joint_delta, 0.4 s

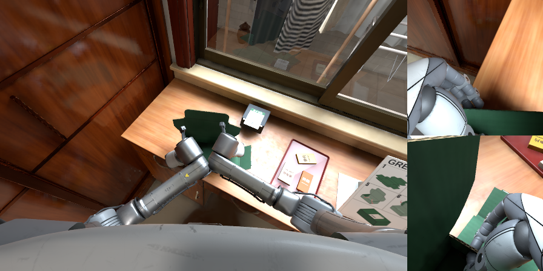R joints 16 15 -55 90 -5 -91 151, 533 -98 34, 33 35 -88, 12 -94 -32, 0, tips 18 41 123, 20 56 122, 7 48 68, -11 46 60. L joints 8 10 -49 98 -10 -102 166, 480 119 52, 46 -24 -86, 26 -88 39, 37, tips 14 -22 134, 25 -73 135, 7 -77 135, -12 -77 132. Torso joints 931. Base. Head 2 58. Camera 121 3 815, 53 2 -85, 4 -100 0

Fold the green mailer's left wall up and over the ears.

R499500502497506507499501t506532481i505476484m500500501r500499500 L501498499496500504502475t501483497i499511498m499511498r500504499 B500500500
